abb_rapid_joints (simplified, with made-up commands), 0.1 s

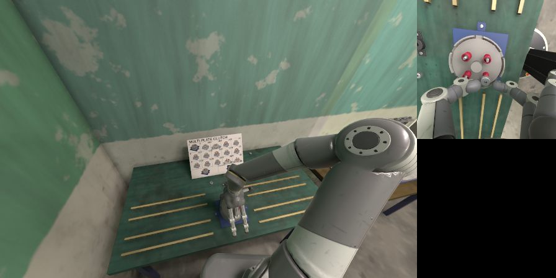R joints 50 37 65 140 -71 45 -146, 394 51 99, 0 0 -100, -96 -28 0, 21, tips 0 -23 158, 30 125 157, 0 21 160, -30 125 157. Torso joints 803. Base. Camera 26 159 864, 78 2 -63, 3 -100 0
MoveAbsJ [50.4,36.6,64.9,140.4,-70.9,45.1,-145.6], v10, fine, tool0;
g_MoveTo 21.2;
Set_thumb [0.0,-23.2,157.7];
Set_index [30.3,124.9,156.9];
Set_middle [0.0,21.3,160.0];
Set_ring [-30.3,124.8,156.9];
Set_torso [803.2];
Set_base [0.0,0.0,0.0];

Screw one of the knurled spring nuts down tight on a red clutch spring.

MoveAbsJ [50.2,36.6,64.6,140.4,-71.1,44.9,-145.0], v20, fine, tool0;
g_MoveTo 20.1;
Set_thumb [0.0,-21.6,157.7];
Set_index [30.3,124.8,156.9];
Set_middle [0.0,19.8,159.9];
Set_ring [-30.3,125.0,156.8];
